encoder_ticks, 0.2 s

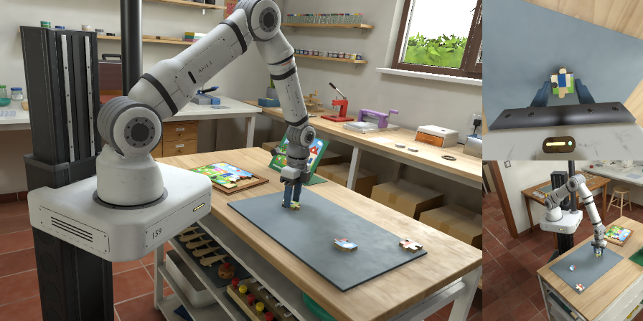R joints -64 47 105 0 28 -108, 293 474 30, 0 0 -100, 15 99 0, 50. Torso joints 525. Base. Camera 617 -569 507, -42 85 -31, 88 47 8
1323,2582,3238,2053,2371,819,50,525,0,0,2048

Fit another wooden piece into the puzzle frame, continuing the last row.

1323,2585,3238,2053,2368,819,50,525,0,0,2048
